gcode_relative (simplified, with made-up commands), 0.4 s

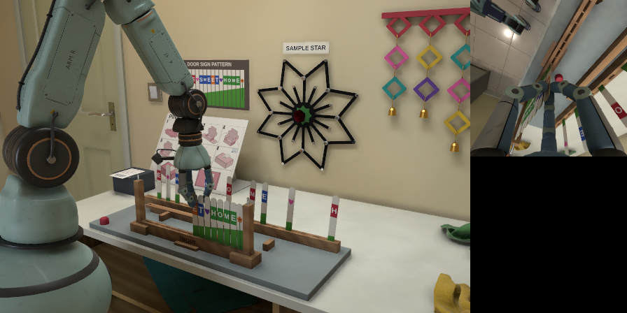R 328 -56 148, 1 -4 -100, 99 14 1, 5, tips 0 -10 147, 8 6 146, -9 6 145. Base. Camera -364 -849 522, 71 66 -24, 68 -73 -2

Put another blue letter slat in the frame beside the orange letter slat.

G91 G1 X0.0 Y0.0 Z1.0 A0.0 B0.0 C0.0 S18.1
M100 (thumb) 0.0 -4.1 -0.1
M100 (index) 4.9 2.1 0.5
M100 (middle) -3.2 1.0 0.8
